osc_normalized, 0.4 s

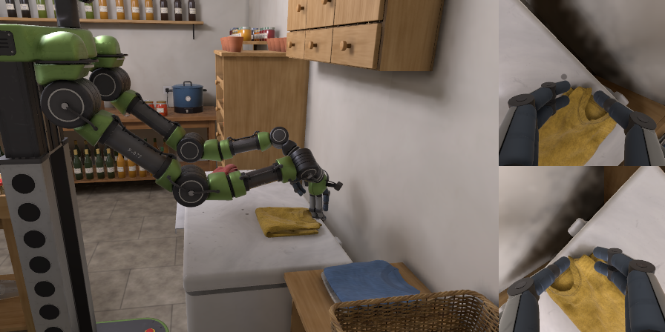R 811 -125 940, 25 8 -96, -62 -75 -23, 32, tips 0 -25 145, 12 24 146, -12 24 146. L 810 55 940, 26 -8 -96, 62 -75 23, 32, tips 0 25 145, 12 -24 146, -12 -24 146. Base. Camera 392 -1189 1484, 14 94 -32, 99 -15 1

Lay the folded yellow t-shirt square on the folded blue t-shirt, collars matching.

[-0.092, -0.092, 0.077, -0.028, 0.007, 0.123, 0.49, 0.000, 0.000, 0.000, 0.000, 0.000, 0.000, 0.000, 0.000, 0.000, -0.099, 0.094, 0.076, 0.027, 0.014, -0.104, 0.48, 0.000, 0.000, 0.000, 0.000, 0.000, 0.000, 0.000, 0.000, 0.000, 0.000, 0.000, 0.000]
